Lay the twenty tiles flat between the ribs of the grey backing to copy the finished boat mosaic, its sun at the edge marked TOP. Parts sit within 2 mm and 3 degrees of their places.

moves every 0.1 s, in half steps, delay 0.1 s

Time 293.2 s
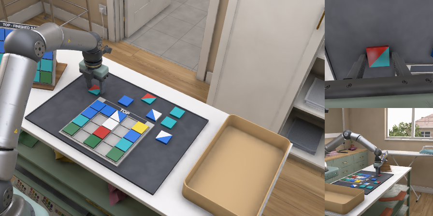C544 R449736509500600500588500452054e419634435

hold
hold
R500494500
R499484497500502500494
R501474489500510500500
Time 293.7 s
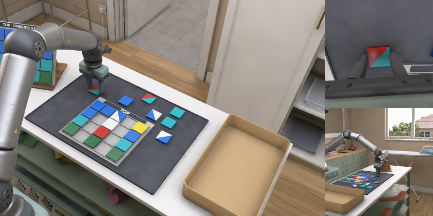C544 R449735509500600500588500452045e419633435

R502466479500518500500
R502468465500530500500
R502476452500544500500
R502486438500556500500
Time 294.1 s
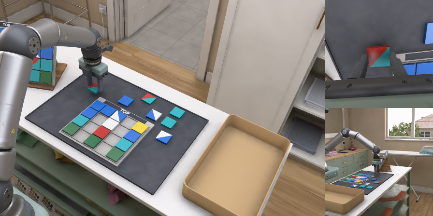C544 R449729504500600500580500440045e417628430

R503492428500564500500
R502494425499568502500
R505496424497568501500
R505498424498568499500
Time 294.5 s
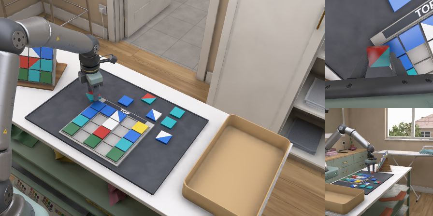C544 R450727489500600501543501410045e413618422

R503500423500568500500e473472469
R503504423500568500500
R504506426500568500500
R504508430499564502500
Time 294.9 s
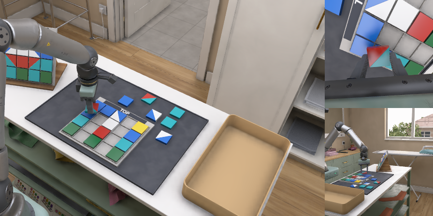C544 R450727472500600501492501400045e407612414

R504510439497554501500
R503510454498540499500
R502508470500526500500
R502506483500514500500
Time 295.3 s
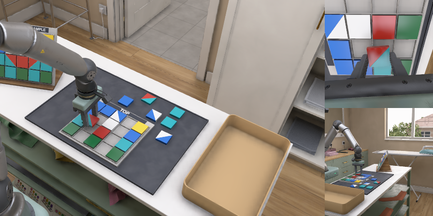C544 R451729458500600500452500412045e405609410

R501504494
hold
R499500502500500500500
hold
R500504500
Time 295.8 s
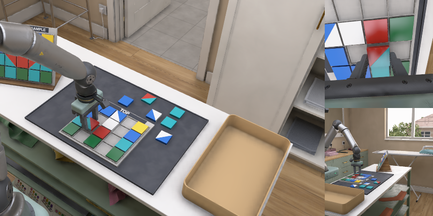C544 R451730456500600500446500416045e405608409

R503512499
R503516499
R500514500
R500510500
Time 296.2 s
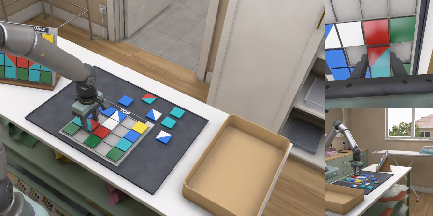C544 R451732456500600500447500416045e406609411

R500508500
hold
hold
hold
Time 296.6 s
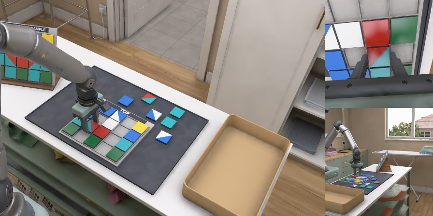C544 R451734456500600500446500416045e406610412

hold
R500502500500502500514
R500502500500502500509
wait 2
R502494501
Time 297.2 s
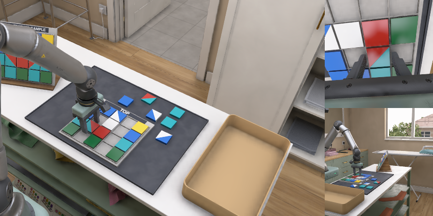C544 R451734456500600500446500416054e406610412

R503486504
R508476511
R516470521
R529474537
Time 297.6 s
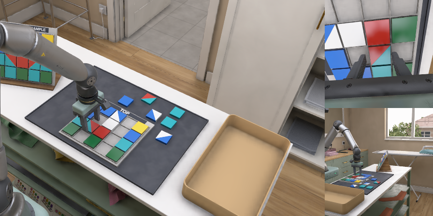C544 R452731457500600500446500416054e406609411

R542484555500498500500
R553494569
R560500577
R562506581
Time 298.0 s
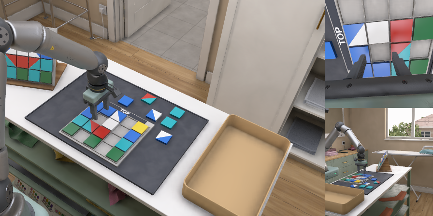C544 R461727469500600500446500416054e409614417

R562510581
R558514576
R550518565
R537518550
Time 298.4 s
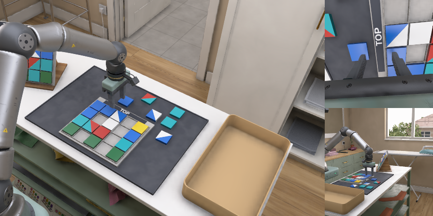C544 R475729486500600500446500416054e418627430

R524514532
R513510518
hold
R500500500500498500500
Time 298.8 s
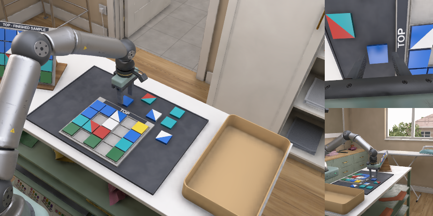C544 R481732494500600500446500416054e423635435

hold
R500500500
R500506500
R498514499
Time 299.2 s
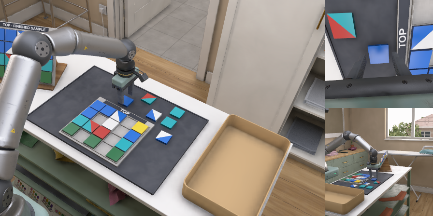C544 R481732494500600500447500415054e424635435

R498518499500498500500
R498514499
R500508500
hold
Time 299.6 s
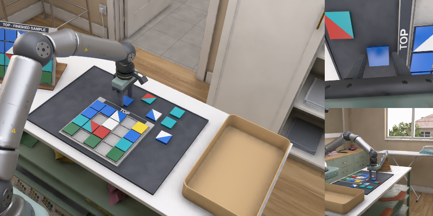C544 R480735494500600500448500415054e424636436

hold
hold
R500498500500500500487
hold
R500500500
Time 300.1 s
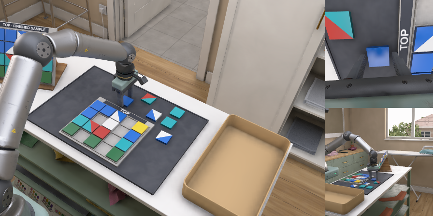C544 R480736494500600500448500415045e424637436

hold
R501496498500500500494
R501486494
R502472483
R505462467
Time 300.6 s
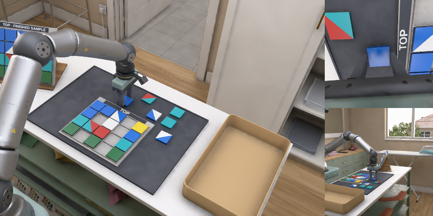C544 R480734494500600500448500415045e424636435

R511464443500502500500e488458470
R514480418
R516494405500502500500
R517504408
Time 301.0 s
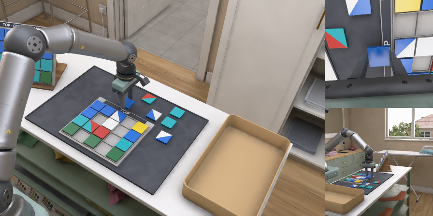C544 R483728481500600500447500415045e422627429

R514508427
R509510451
R505508473
R503504490
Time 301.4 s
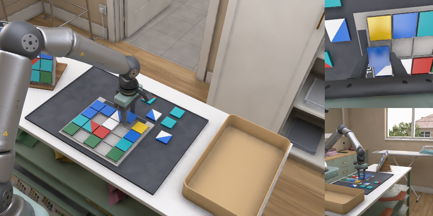C544 R486729465500600500447500415045e423620422

hold
hold
hold
R500508500
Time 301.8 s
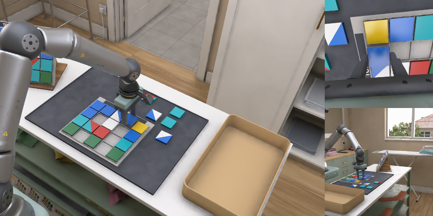C544 R486730464500600500447500415045e424620422

R500516500
R500516500
R500512500
R500508500
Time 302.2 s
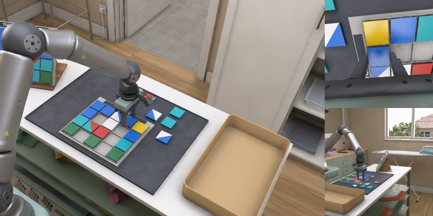C544 R486733464500600500447500415045e424621423

R501506498
R501504498
hold
hold
R500502500500502500514
